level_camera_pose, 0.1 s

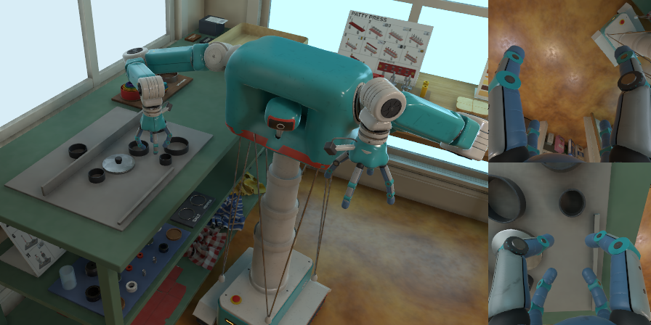R -237 876 1293, 0 100 1, 29 1 -96, 54, tips 0 -34 123, 34 0 123, 0 33 123, -33 0 123. L 296 620 800, 0 100 -1, -84 0 54, 126, tips 0 73 123, 73 0 123, 0 -73 123, -73 0 123. Base. Camera 987, 4 58 81, 100 -7 0
R441719573500600501529501404054t500500500i500500500m500500500r500500500 L574655450500600499416500554126t500500500i500500500m500500500r500500500 B500500500

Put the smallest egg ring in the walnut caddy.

Rm500500501r500500501 B496500500
